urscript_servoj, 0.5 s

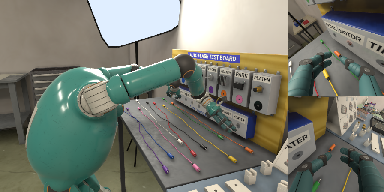R joints 130 35 -126 77 -98 90 24, 631 -259 86, 29 -78 -56, -82 -50 29, 21, tips 0 -20 146, 12 18 147, -12 18 147. L joints 103 56 -84 85 -134 104 -1, 642 356 85, 34 74 -58, 71 -61 -36, 21, tips 0 20 146, 12 -18 147, -12 -18 147. Torso joints 424. Base. Camera 2 -937 462, 29 92 -25, 95 -31 -2
servoj([2.2672, 0.6063, -2.2076, 1.3503, -1.7180, 1.5627, 0.4234]) # right
rq_move(212) # right
set_thumb([0.000, -0.020, 0.146]) # right
set_index([0.012, 0.018, 0.147]) # right
set_middle([-0.012, 0.018, 0.147]) # right
servoj([1.7935, 0.9860, -1.4656, 1.4904, -2.3421, 1.8084, -0.0150]) # left
rq_move(213) # left
set_thumb([0.000, 0.020, 0.146]) # left
set_index([0.012, -0.018, 0.147]) # left
set_middle([-0.012, -0.018, 0.147]) # left
set_torso([0.424])
set_base([0.000, 0.000, 0.0000])

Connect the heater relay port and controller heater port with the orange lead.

servoj([2.1975, 0.6402, -2.1925, 1.3378, -1.8627, 1.5078, 0.2949]) # right
set_thumb([0.000, -0.019, 0.145]) # right
set_index([0.012, 0.019, 0.146]) # right
set_middle([-0.012, 0.019, 0.146]) # right
servoj([1.7940, 0.9643, -1.5675, 1.4121, -2.3745, 1.7392, 0.0537]) # left
rq_move(212) # left
set_torso([0.423])
